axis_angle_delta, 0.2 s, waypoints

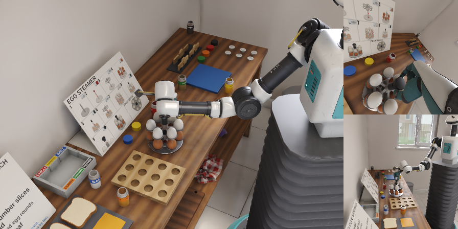R 528 -304 186, -1 1 -100, -8 -100 0, 23, tips 14 21 124, 14 73 125, 7 45 63, -10 43 56, -22 42 51. Base. Camera 541 918 1268, -3 -74 -67, -100 5 -1

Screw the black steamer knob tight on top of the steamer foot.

position: -0.1 -0.1 0.0; rotation: -0.01 -0.01 1.00 25.2; gripper: 2.7; thumb: 0.0 -0.4 0.0; index: 0.0 0.2 0.0; middle: 0.0 0.0 0.1; ring: 0.0 -0.1 0.0; little: 0.0 0.0 0.0
base: 0.0 0.0 0.0
